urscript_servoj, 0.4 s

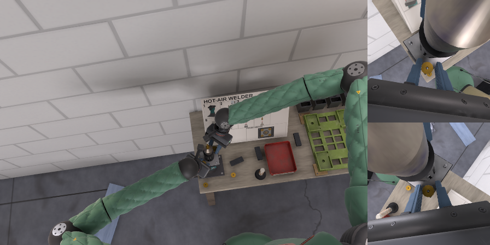R joints 87 32 -117 107 101 -47 -58, 627 4 210, -24 36 -90, 84 55 0, 29. L joints 62 49 -94 126 48 -58 28, 579 70 211, 23 -36 -90, -84 -54 1, 29. Torso joints 889. Camera 209 124 1621, 39 -2 -92, -32 -94 -11
servoj([1.5149, 0.5540, -2.0456, 1.8728, 1.7686, -0.8245, -1.0104]) # right
rq_move(189) # right
servoj([1.0805, 0.8506, -1.6364, 2.2076, 0.8402, -1.0183, 0.4812]) # left
rq_move(189) # left
set_torso([0.889])

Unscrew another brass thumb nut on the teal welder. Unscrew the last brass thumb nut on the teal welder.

servoj([1.5142, 0.5813, -2.0460, 1.8772, 1.7723, -0.8302, -1.0345]) # right
rq_move(190) # right
servoj([1.0931, 0.8794, -1.6535, 2.2135, 0.8464, -0.9962, 0.4690]) # left
rq_move(190) # left
